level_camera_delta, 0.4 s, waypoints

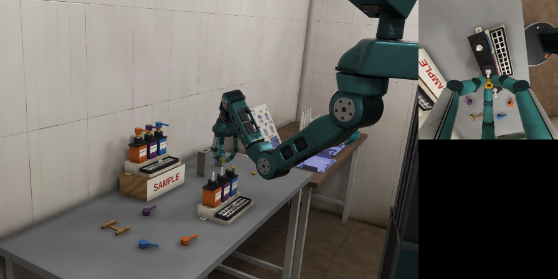R 82 497 1499, -1 100 0, 19 0 -98, 14, tips 0 -13 152, 13 7 152, -15 8 152. Base. Camera 702, 2 28 96, 100 -6 0

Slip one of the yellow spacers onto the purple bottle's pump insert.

R500508501500500499486t500503499i497498498m504498498
